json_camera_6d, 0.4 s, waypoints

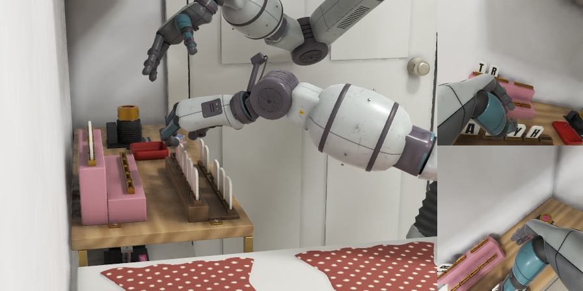R -117 -206 1693, -9 82 -57, -77 31 56, 119, tips 21 -14 152, 30 130 154, 6 130 155. L -73 -25 1489, -32 41 86, 93 -2 36, 21, tips 21 -37 153, 30 -78 155, 6 -79 155. Base. Camera 482, -1 -97 -25
{"right": {"position": [-0.117, -0.206, 1.693], "rotation": [-0.636, -0.484, -0.601, -0.766, 0.307, 0.565], "gripper": 0.119, "thumb": [0.021, -0.014, 0.152], "index": [0.030, 0.130, 0.154], "middle": [0.006, 0.130, 0.155]}, "left": {"position": [-0.073, -0.025, 1.489], "rotation": [-0.165, -0.914, 0.372, 0.935, -0.024, 0.355], "gripper": 0.021, "thumb": [0.021, -0.037, 0.153], "index": [0.030, -0.078, 0.155], "middle": [0.006, -0.079, 0.155]}, "base": [0.000, 0.000, 0.000]}

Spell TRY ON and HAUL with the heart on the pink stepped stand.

{"right": {"position": [-0.117, -0.206, 1.693], "rotation": [-0.636, -0.484, -0.601, -0.766, 0.307, 0.565], "gripper": 0.119, "thumb": [0.021, -0.014, 0.152], "index": [0.030, 0.130, 0.154], "middle": [0.006, 0.130, 0.155]}, "left": {"position": [-0.076, -0.004, 1.519], "rotation": [-0.165, -0.914, 0.372, 0.935, -0.025, 0.354], "gripper": 0.020, "thumb": [0.021, -0.038, 0.153], "index": [0.030, -0.077, 0.155], "middle": [0.006, -0.078, 0.155]}, "base": [0.000, 0.000, 0.000]}
